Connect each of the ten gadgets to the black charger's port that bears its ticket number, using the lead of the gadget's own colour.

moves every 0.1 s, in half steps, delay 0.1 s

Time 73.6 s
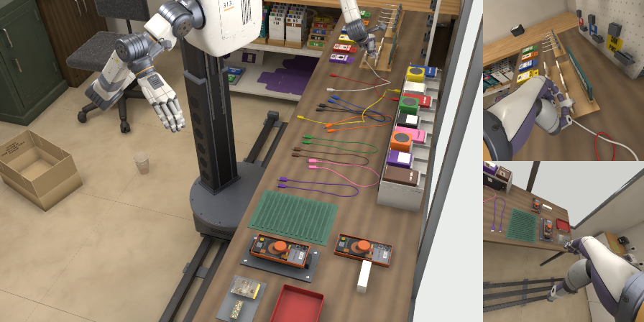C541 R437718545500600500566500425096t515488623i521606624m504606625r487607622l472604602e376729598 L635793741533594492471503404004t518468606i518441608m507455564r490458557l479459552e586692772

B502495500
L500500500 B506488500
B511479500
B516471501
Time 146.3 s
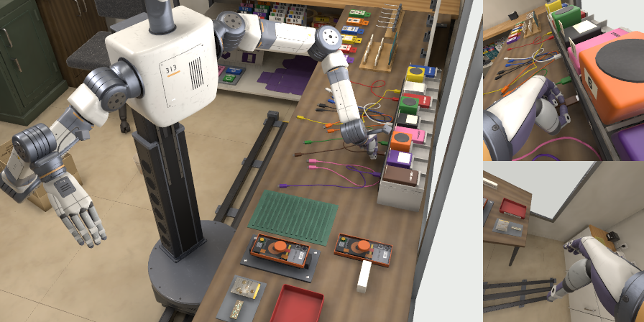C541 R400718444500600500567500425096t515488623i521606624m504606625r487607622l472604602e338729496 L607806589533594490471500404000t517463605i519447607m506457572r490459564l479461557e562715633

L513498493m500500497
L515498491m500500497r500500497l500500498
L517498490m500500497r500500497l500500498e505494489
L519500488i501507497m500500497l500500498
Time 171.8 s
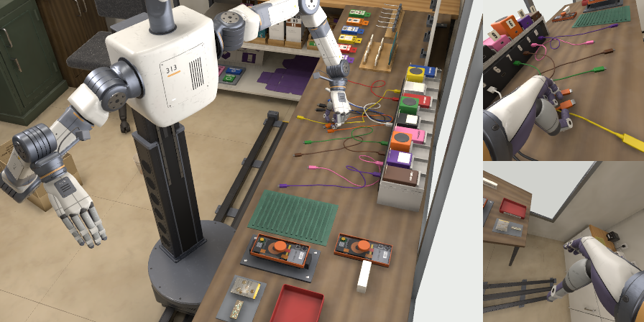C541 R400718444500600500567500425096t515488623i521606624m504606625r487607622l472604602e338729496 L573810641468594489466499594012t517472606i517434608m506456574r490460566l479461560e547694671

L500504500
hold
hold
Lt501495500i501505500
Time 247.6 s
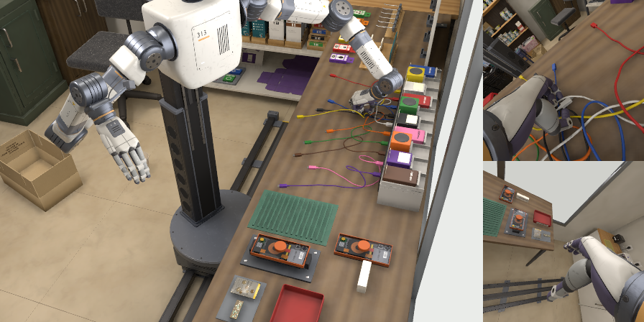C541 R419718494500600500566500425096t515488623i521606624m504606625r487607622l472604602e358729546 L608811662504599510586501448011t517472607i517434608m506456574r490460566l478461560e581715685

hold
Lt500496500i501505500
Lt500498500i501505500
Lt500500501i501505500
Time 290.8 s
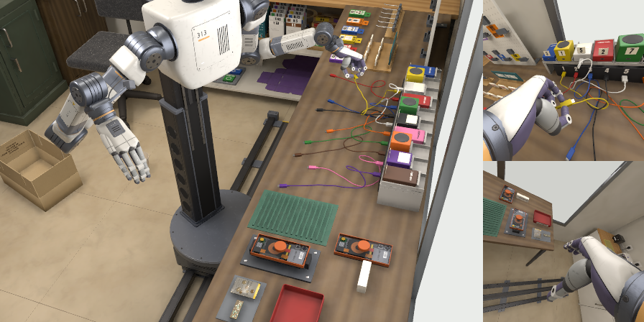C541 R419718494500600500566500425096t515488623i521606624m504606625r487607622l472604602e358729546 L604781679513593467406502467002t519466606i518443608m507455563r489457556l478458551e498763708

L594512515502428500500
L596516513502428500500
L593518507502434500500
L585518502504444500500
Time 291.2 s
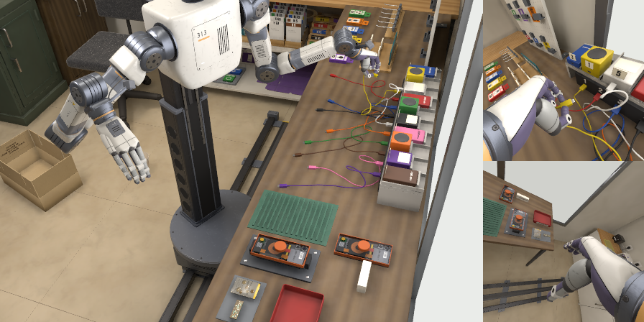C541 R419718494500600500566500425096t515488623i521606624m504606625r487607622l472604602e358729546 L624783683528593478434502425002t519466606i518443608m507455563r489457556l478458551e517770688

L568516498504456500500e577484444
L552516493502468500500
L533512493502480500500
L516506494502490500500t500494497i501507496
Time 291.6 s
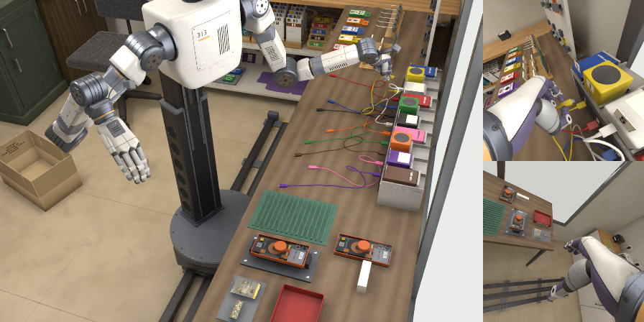C541 R419718494500600500566500425096t515488623i521606624m504606625r487607622l472604602e358729546 L639787684534593489462503407002t519466606i518443608m507455563r489457556l478458551e533768675

Lt500497498i501505497
Lt500498499i501504498
L500500500m500500501r500500501l501500501
hold
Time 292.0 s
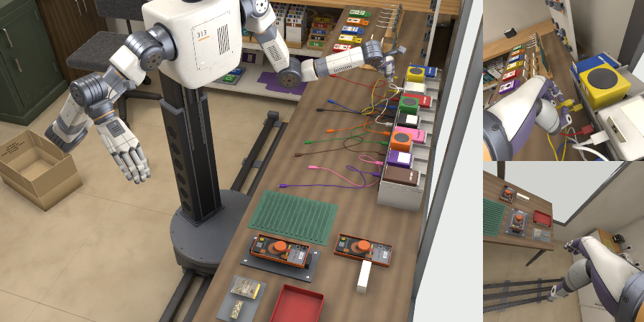C541 R419718494500600500566500425096t515488623i521606624m504606625r487607622l472604602e358729546 L641787683535593491467503406002t519466606i518443608m507455563r489457556l478458551e536767673

Lm500500502
hold
L506500499t500497499i501505497
L516500494502500498500t500496498m500500499
L521500492m500500498r500500499l500500499
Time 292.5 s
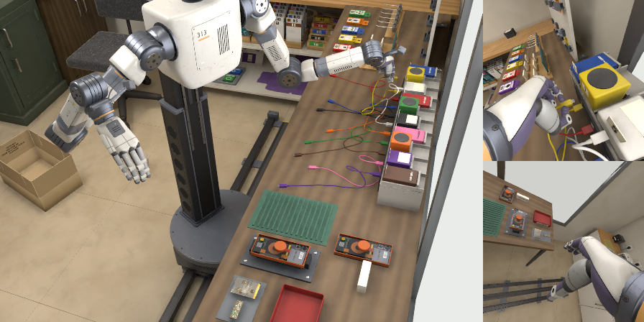C541 R419718494500600500566500425096t515488623i521606624m504606625r487607622l472604602e358729546 L641788683534593491467503406002t519467606i519443608m507455565r490457557l478458552e536767673

L525500490502502498500
L523498492
L516500494
L510500497
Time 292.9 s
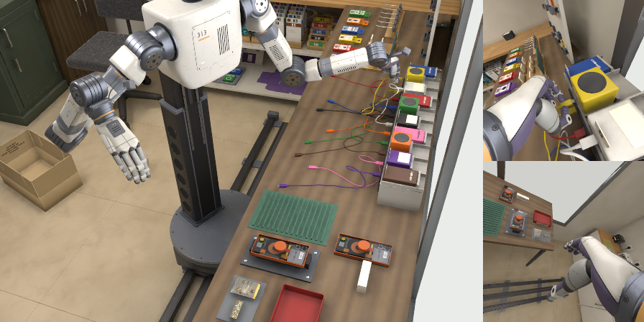C541 R419718494500600500566500425096t515488623i521606624m504606625r487607622l472604602e358729546 L646788681536593492466505406002t519467606i519443608m507455563r490457556l478458551e539765672

L506500497
L506500497
L506500497
L508500497
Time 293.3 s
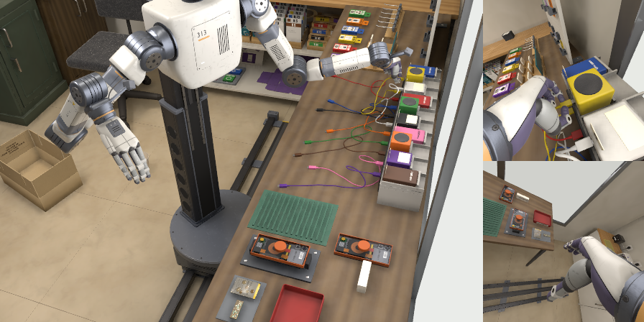C541 R419718494500600500566500425096t515488623i521606624m504606625r487607622l472604602e358729546 L647788681536593492466505406002t518466606i519443608m507455563r490457556l478458551e541765671

L508500497i501506496r500499499
Lt501495498i501507496
Lt501494497i501508495
Lt502493497i502509495
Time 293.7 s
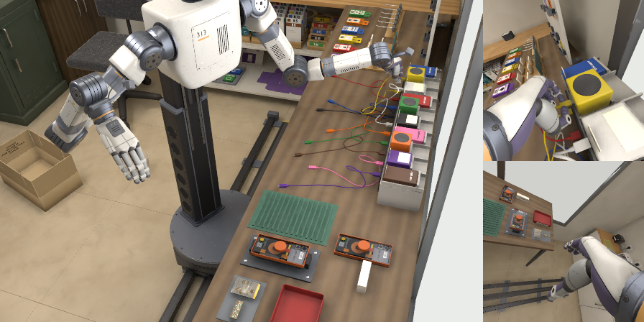C541 R418718494500600500566500425096t515488623i521606624m504606625r487607622l472604602e358729546 L648787681536593492466505406002t518466606i519442608m507455563r490457556l478458551e542764671

Lt502491496i502510494
Li502511493
hold
Lt502490495
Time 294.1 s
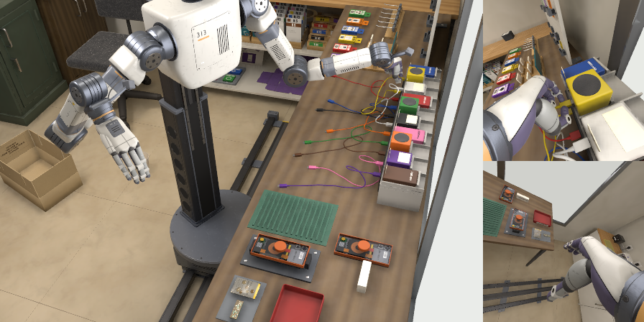C541 R418718494500600500566500425096t515488623i521606624m504606625r487607622l472604602e358729546 L648787680536593492466505406002t518466606i518443608m507455563r490457556l478458551e542764671

L504502498500498500500t503485492i504516490r500500501
L504502498496496502500t503478486i505521484
L504500498492494505500i505522484
L504500498492492505500t503476485i505522483r500500499
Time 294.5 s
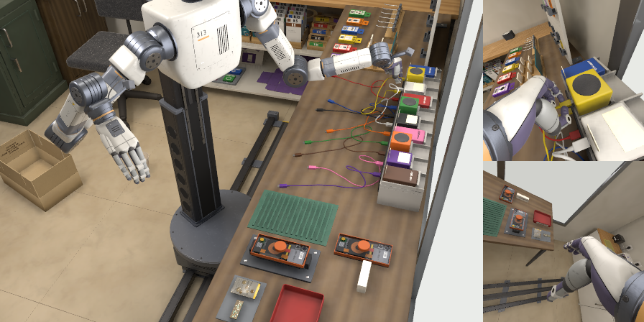C541 R418718494500600500566500425096t515488623i521606624m504606625r487607622l472604602e358729546 L648787680536593492467504406002t518466606i518443608m507455563r490457556l478458551e542764670

L504500498494492503500
L506502497i505523483
L508502497498498500500
L508502497496498502500
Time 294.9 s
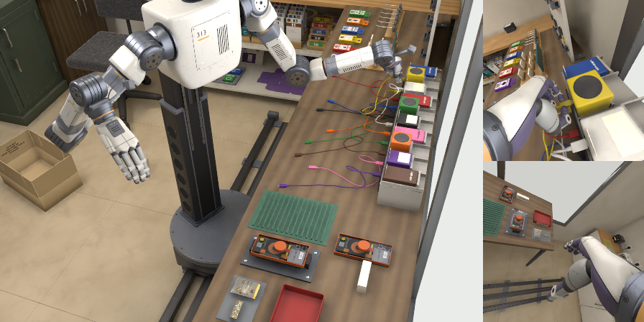C541 R418718494500600500566500425096t515488623i521606624m504606625r487607622l472604602e358729546 L648787680534593489471500404002t518466606i519443608m507455563r490457556l478458551e544763669

L510502495
L511502493494500503500
L513502493494500503500
L511500493494498503500
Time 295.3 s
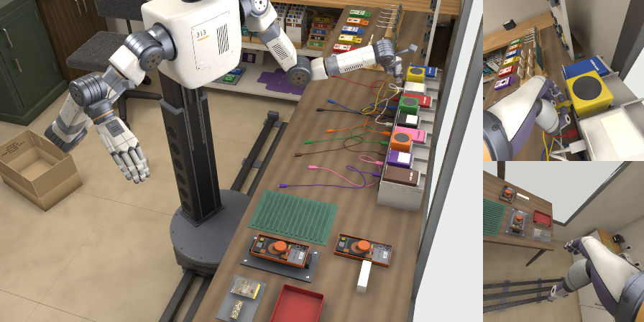C541 R418718494500600500566500425096t515488623i521606624m504606625r487607622l472604602e358729546 L649787680533593487473497404001t516465606i518442609m507455563r490457556l478458551e545763668

L511500493494498503500t507477486i506523481
L513500491494498501500
L515500491496498500500
hold
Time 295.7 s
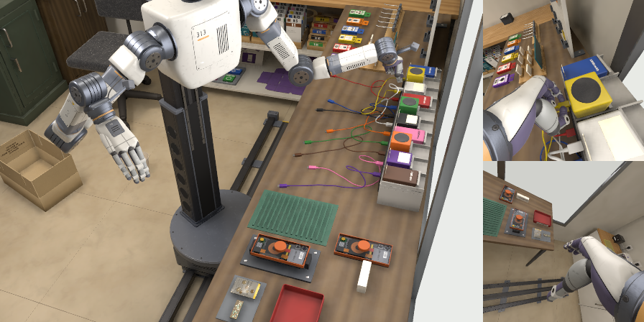C541 R418718494500600500566500425096t515488623i521606624m504606625r487607622l472604602e358729546 L649787680532593484474492404001t515465606i518442609m507455563r490457556l478458551e547762667

L517500488498500500500t506477485i506523482
hold
hold
L506500495500500500500
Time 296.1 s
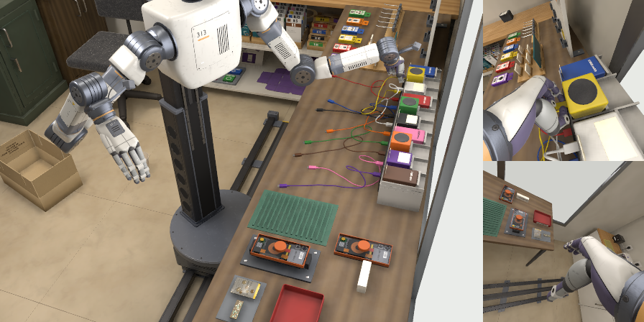C541 R419718494500600500566500425096t515488623i521606624m504606625r487607622l472604602e358729546 L651788679532593483475491404001t515464605i518442609m507455563r490457556l478458551e548761666

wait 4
L507500493
hold
L509500493502500500500
L511500493504500498500
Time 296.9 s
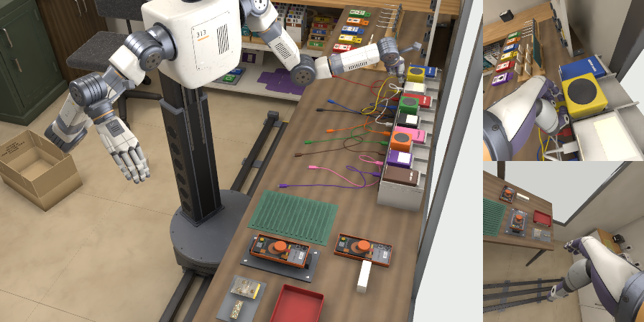C541 R418718494500600500566500425096t515488623i521606624m504606625r487607622l472604602e358729546 L651788679532593483476491403000t515464605i518442609m507455563r490457556l478458551e548761666

L511500493500502500500t506479487
L511500493492502503500
L513500493
L513500493500500498500
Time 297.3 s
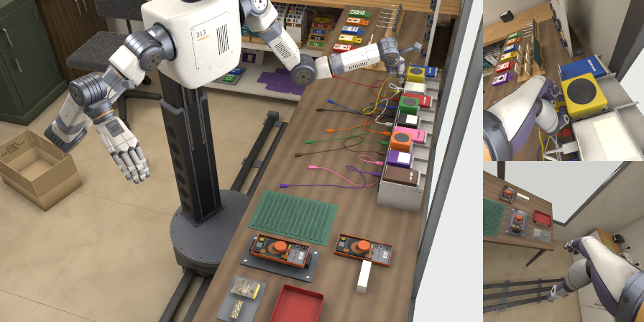C541 R418718494500600500566500425096t515488623i521606624m504606625r487607622l472604602e358729546 L651788679531593483476490404000t514464605i518442609m507455563r490457556l478458551e549760666

L513498493504500498500
L511498493
hold
hold
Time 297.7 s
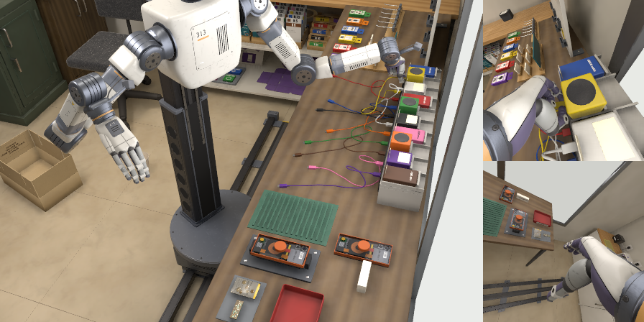C541 R418718494500600500566500425096t515488623i521606624m504606625r487607622l472604602e358729546 L651788678531593483476491403000t513464605i518442609m507455563r490457556l478458551e549760666

L511498491500498500500
L511498489498496500500
L511498489496494500500
L513498489
L513498489502498498500
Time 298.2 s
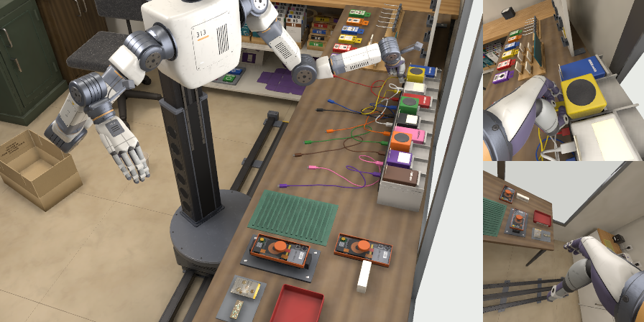C541 R418718494500600500566500425096t515488623i521606624m504606625r487607622l472604602e358729546 L651788678532593483479489403000t513464605i518442609m507455563r490457556l478458551e549760665

L515498489504500498500
L513498489498500500500
L511496491492502503500
L513498491
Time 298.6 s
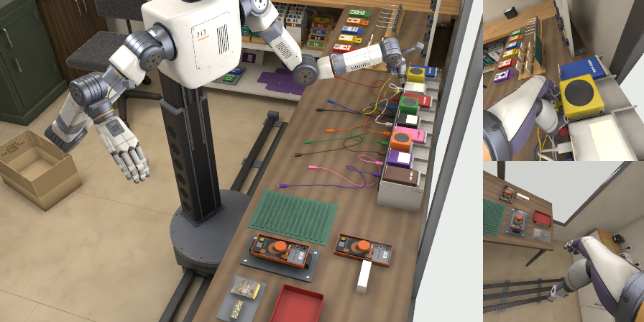C541 R418718494500600500566500425096t515488623i521606624m504606625r487607622l472604602e358729546 L652788678532593484480490402000t513464605i518442609m507455563r490457556l478458551e550759664

L513498491502502500500
L513498489504500498500
hold
hold
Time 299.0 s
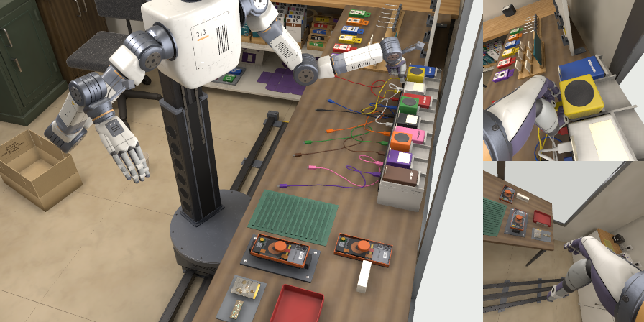C541 R418718494500600500566500425096t515488623i521606624m504606625r487607622l472604602e358729546 L652788678531593483480489403000t513463605i518442609m507455563r490457556l478458551e550759664

L505496493t505484491i504519488
L498496496t502494497i501507496
L498498496t500501500i500499500
Lt500503500i500497500
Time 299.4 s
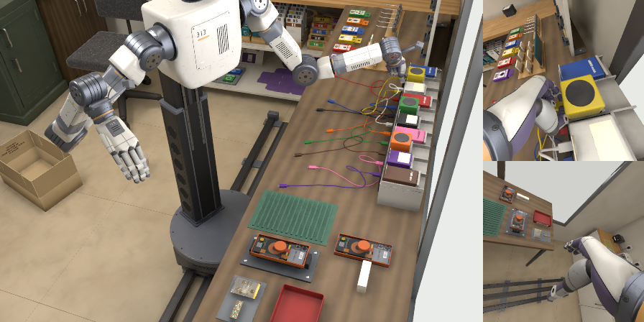C541 R418718494500600500566500425096t515488623i521606624m504606625r487607622l472604602e357729546 L652787678532593483480489403000t513464605i518442609m507455563r490457556l478458551e550760664

Lt500505500i500496499
L500498498t502508501i499493499m500501505r500502504l500502504
L496490500t503505501i499494498m500500506r500501503l500501503
L490480503500502500500t504503501i500497499m500500506r500502507l501502506e497502510
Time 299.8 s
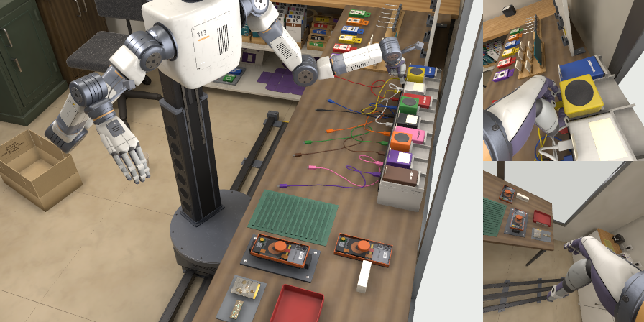C541 R418718494500600500566500425096t515488623i521606624m504606625r487607622l472604602e357729546 L652787677532593483480489403008t513469605i518436609m507456564r490457557l478459552e550760664

L482476506500508500500i500500499m500500506r500500504e490508517
L475474508500518500500i500502500r500500504l500500503
L463474508502530500500m499500504r500500502l500500502
L450474507502544500500r500500502
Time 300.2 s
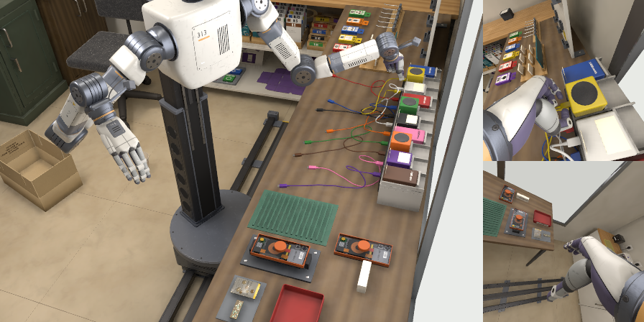C541 R419718494500600500566500425096t515488623i521606624m504606625r487607622l472604602e358729546 L648783678531593481474489404011t517472606i517434607m507456572r490459563l478461557e547761667

L436478506502560500500m500500501
L426482503502572500500r500501501l501500501
L422488499502580500500r500501501e420516584
L423494495500582498500e424506588
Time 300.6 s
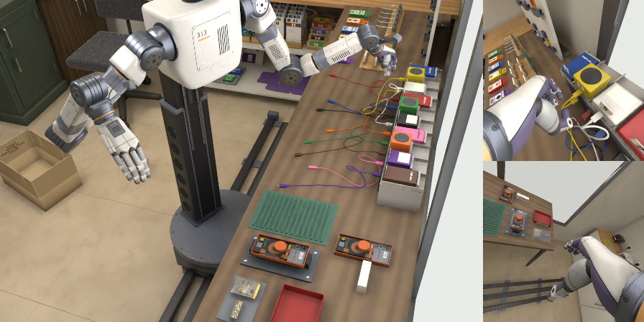C541 R419718494500600500566500425096t515488623i521606624m504606625r487607622l472604602e358729546 L636778679522594472439491422011t517472606i517434608m506456574r490459565l478461559e534767678

L425500493500582498500r500500501
L427504491500582498500
L429508489500582498500
L431512489500582498500
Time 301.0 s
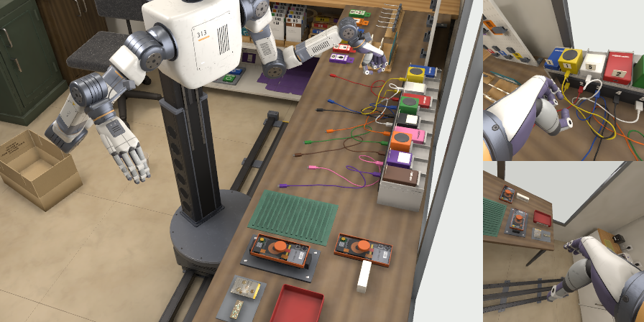C541 R419718494500600500566500425096t515488623i521606624m504606625r487607622l472604602e358729546 L619777677504594466405493469011t517472606i517434608m506456574r490460566l479461559e520767695

L430516487498584498500
L432518486498584498500
L434520486498582498500
L436524484498582498500e495480535
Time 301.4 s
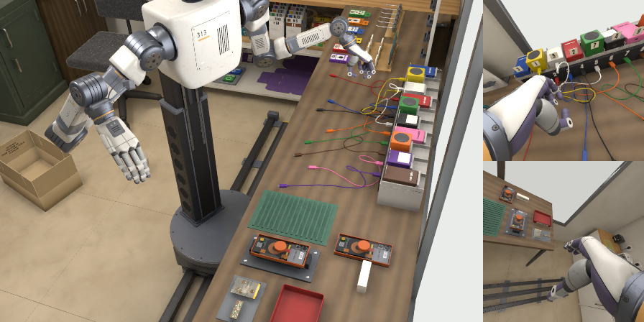C541 R419718494500600500566500425096t515488623i521606624m504606625r487607622l472604602e358729546 L604780674486594469404495527011t517472606i517434608m506456574r490460566l479461559e512762708

L436528482496584498500e504482526
L436532482496584500500e512482523
L438536484496582500500
L440540484498582500500
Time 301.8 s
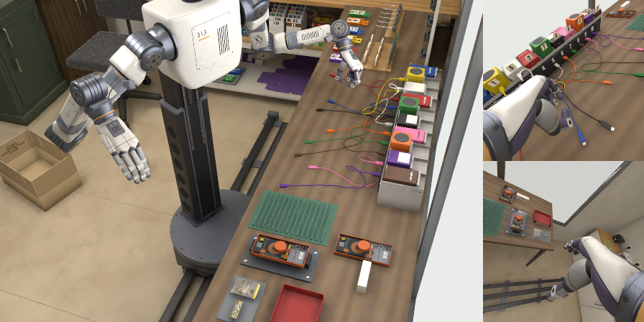C541 R419718494500600500566500425096t515488623i521606624m504606625r487607622l472604602e358729546 L590785671472594480436497576011t517472606i517434608m506456574r490460566l479461559e512758715

L444544483498580498500
L450546483496578500500
L460546486496566500500
L473544491498552500500
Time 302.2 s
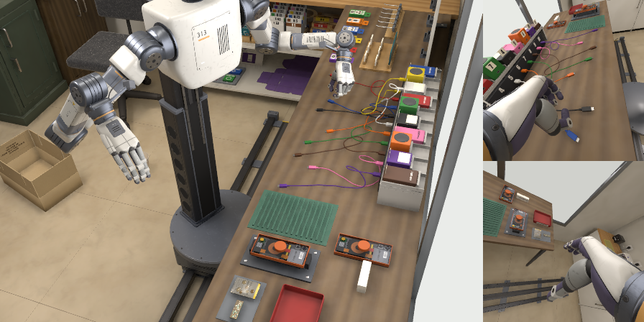C541 R419718494500600500566500425096t515488623i521606624m504606625r487607622l472604602e358729546 L577794668466594497488499599011t517472606i517434608m506456574r490460566l479461559e517754718

L484540496500536500500
L494528499500522500500
L498514498498510500500
L500506498
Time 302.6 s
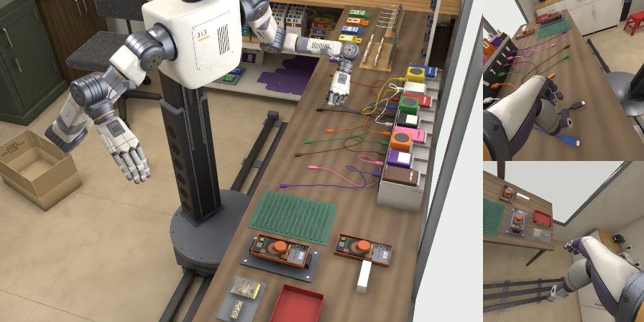C541 R419718494500600500566500425096t515488623i521606624m504606625r487607622l472604602e358729546 L574802667466594506517500599011t517472606i517434608m506456574r490460566l479461559e523753717

L500502500500500500500
hold
hold
hold
L486514501500496500500
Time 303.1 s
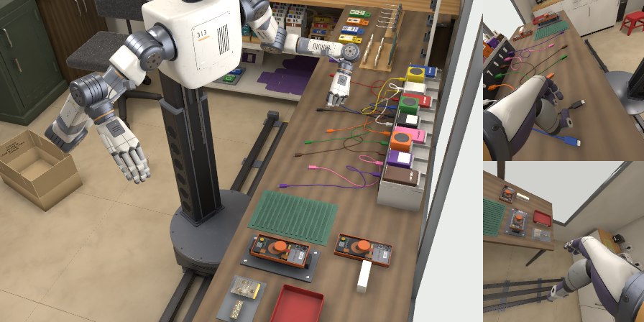C541 R419718494500600500566500425096t515488623i521606624m504606625r487607622l472604602e358729546 L574803667466594506518500598011t517472606i517434608m506456574r490460566l479461559e523753717

L474526504500492500500
L472530505
L480526504500496500500
L488524501
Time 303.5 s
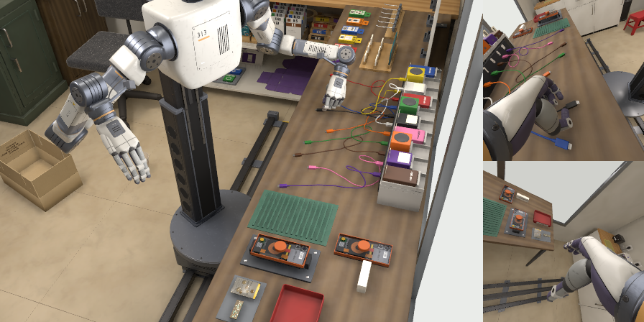C541 R419718494500600500566500425096t515488623i521606624m504606625r487607622l472604602e358729546 L570807668466594505515500599011t517472606i517434608m506456574r490460566l479461559e518755717

L494520501
L498514500
L500512500
L500510500
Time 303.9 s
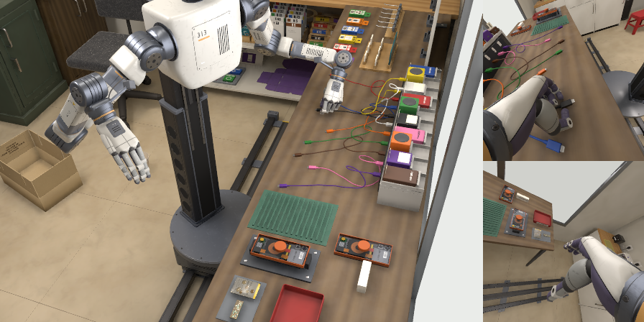C541 R419718494500600500566500425096t515488623i521606624m504606625r487607622l472604602e358729546 L568811668466594505514500599011t517472606i517434608m506456574r490460566l479461559e516755717

L500508500
hold
Lt500500501
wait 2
Lt500495501i501504501
L500504500
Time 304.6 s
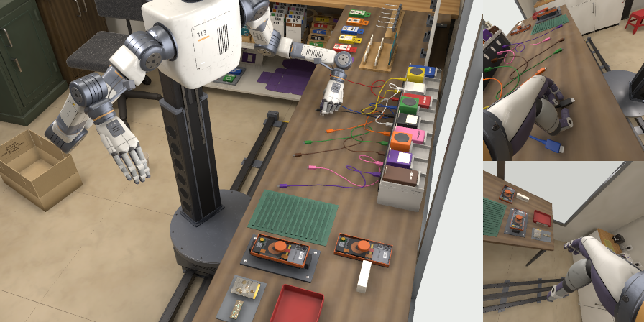C541 R419718494500600500566500425096t515488623i521606624m504606625r487607622l472604602e358729546 L568812668466594505514500599011t518472606i517435607m506456574r490460566l479461559e517756716

Li500505500
Li500505500
Li500505500
Lt499502500i501505500
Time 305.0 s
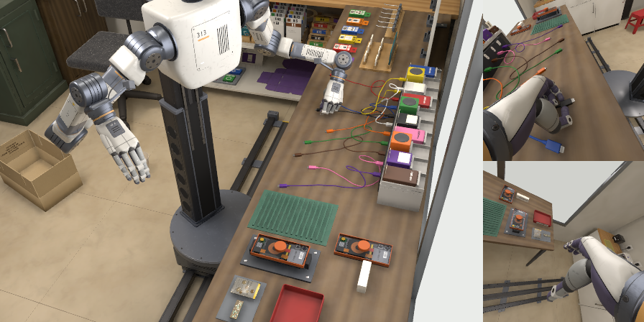C541 R418718494500600500566500425096t515488623i521606624m504606625r487607622l472604602e358729546 L568812668466594505514500599004t519467606i518440608m507456574r490460566l479461559e517756716

L500502502t499501499i500501499
L500504502t500497498i501503498m500500498r500500498l500500499
Lt500493497i501505497m500500497r500500497l500500497
Lm500500497
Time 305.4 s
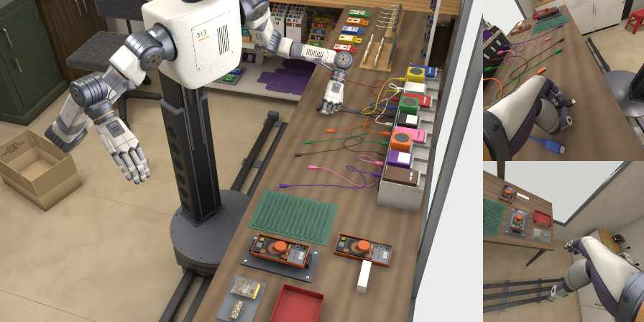C541 R419718494500600500566500425096t515488623i521606624m504606625r487607622l472604602e358729546 L568812668466594505514500599003t518468606i519442607m507456574r490460566l479461559e517756716

Lt500493497i501507497m500500497r500500497l501500497
L498504500m500500497r500500497l501499498
Lm500500497l501499498
Lt500493497m500500497r500500497l500500498
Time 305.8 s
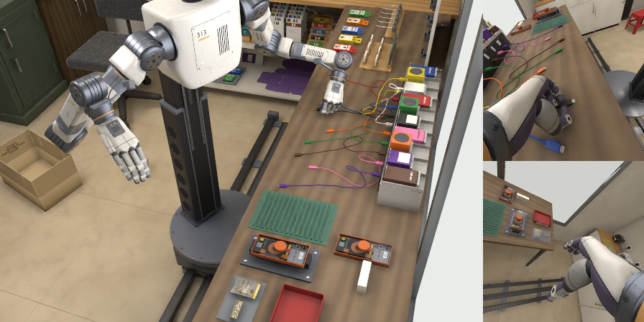C541 R419718494500600500566500425096t515488623i521606624m504606625r487607622l472604602e358729546 L568812668466594504514500599002t518466606i519442607m507456570r490460562l479461556e517756716

hold
Lm500500497r500499497l500500498
hold
Lm500500497r500499498l500499498
hold
Lm500499498r499499499l500499499
hold
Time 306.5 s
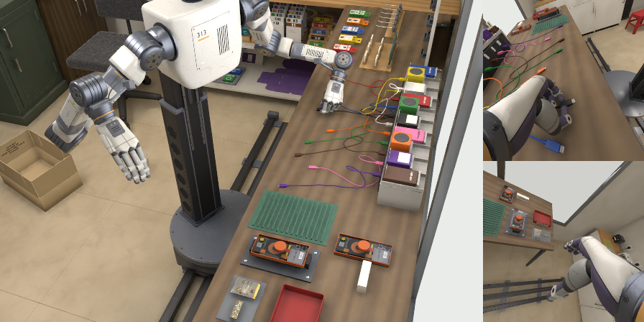C541 R419718494500600500566500425096t515488623i521606624m504606625r487607622l472604602e358729546 L568812668466594504514500599002t518466606i519442607m507456563r490459557l478459552e517756716

L500500500
L500496500r500499499l500499499
L498492500
L498484500t501496498i501506497r500499499
L500476500t500498499i500504498
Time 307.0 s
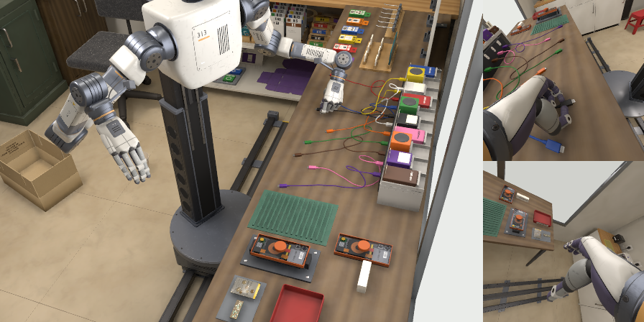C541 R419718494500600500566500425096t515488623i521606624m504606625r487607622l472604602e358729546 L568812668466594505514500599002t518466606i519442608m507455563r490457556l478458551e517755717

L502468500500494500500m500500501r500500501l501501501
L502460498500488500500m500500502
L503448494500476500500r500500502l501501502
L509436489500464500500
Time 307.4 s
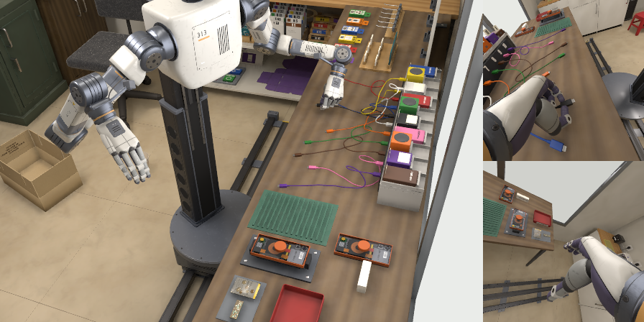C541 R419718494500600500566500425096t515488623i521606624m504606625r487607622l472604602e358729546 L568805668466594503510500600002t518466606i518442608m507455564r490457557l478459551e515754718

L516432478500446500500
L521434470498432500500
L527442463498424500500t500497499e447526471
L528452459500422500500t500496498i501505497m500500499r500500499l500499499e450530461
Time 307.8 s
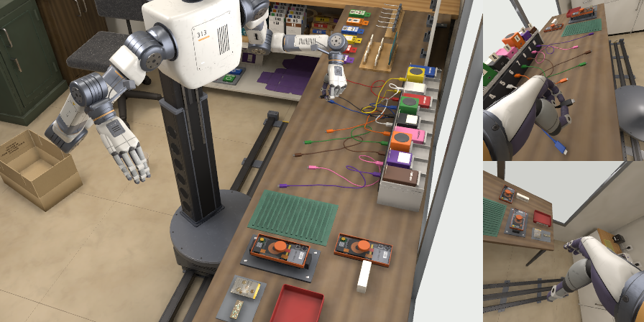C541 R419718494500600500566500425096t515488623i521606624m504606625r487607622l472604602e358729546 L571792663467594491474500597002t518466606i518442608m507455565r490457558l479459553e508756718

L530464455500420500500i501506497e453534452
L532472453500418498500t500495498i501507497r500500498e456536442
L534478453500420498500t501494497i502507496m500500499l500500499e466526455
L533482451500420500500t501493497i502508496e482512476
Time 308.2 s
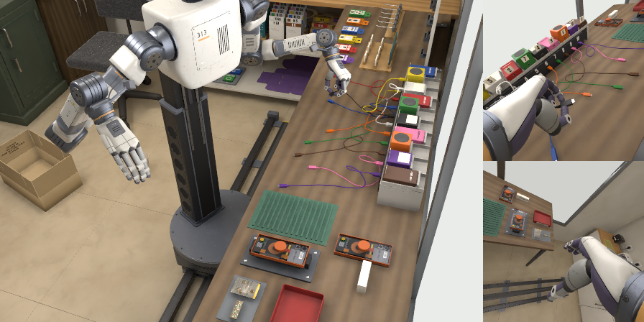C541 R419718494500600500566500425096t515488623i521606624m504606625r487607622l472604602e358729546 L578783654478594475426501567002t518466606i518442608m507455564r490457557l478458552e498763708

L533488451500420500500e496510478
L535492448500420500500t501492497i501509496e511516471
L537496448502420500500e533520463
L539500448502420498500e547526443
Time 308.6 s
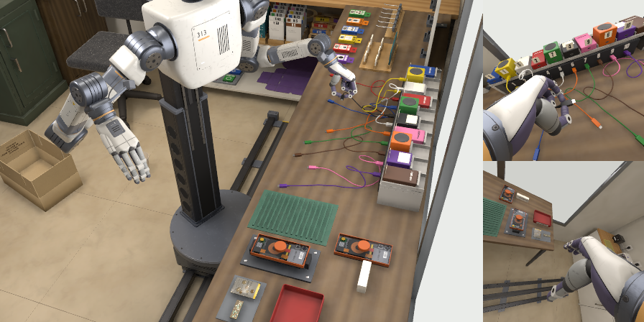C541 R419718494500600500566500425096t515488623i521606624m504606625r487607622l472604602e358729546 L586781643495594467401500516002t519466606i519443608m507455563r490458556l478458551e497765702

L541502448502420498500e555530422
L543504448502420500500e568526409
L547508445502420500500e583516404
L551512445502420500500e582510392
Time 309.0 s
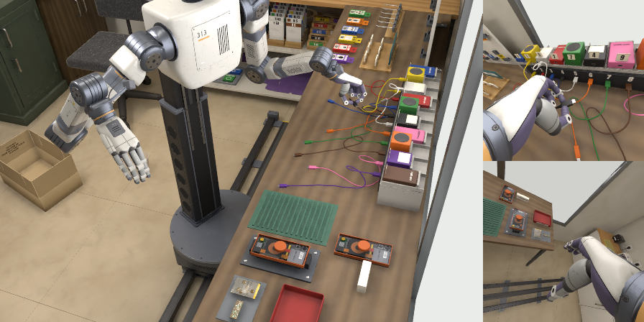C541 R419718494500600500566500425096t515488623i521606624m504606625r487607622l472604602e358729546 L594781632514594470408501461002t519466607i519443609m507455563r490458556l478458551e508771688

L553514447502422500500e582498390
L553516449502428500500e569490385
L550516457502440498500e554484392
L543518466502452500500t501493497i501507496e539482408
